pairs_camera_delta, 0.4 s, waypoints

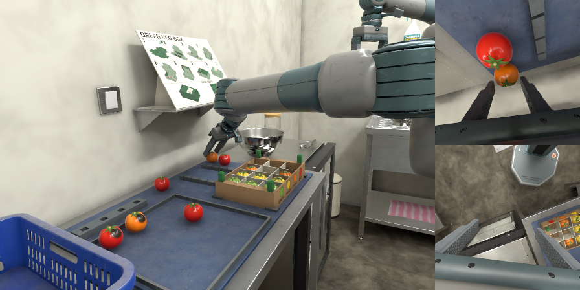R 550 -256 1013, 5 97 24, -89 15 -43, 128. L -29 34 1292, -41 62 67, -74 20 -65, 58. Base. Camera 405, -5 -97 -24

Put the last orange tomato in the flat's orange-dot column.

R: position x=+0 y=+0 z=+0 rotation rx=+0.1 ry=+0.0 rz=+0.0 | L: position x=+0 y=+1 z=+0 grip=-4 | base forward=+1 left=+0 turn_left=+0.0
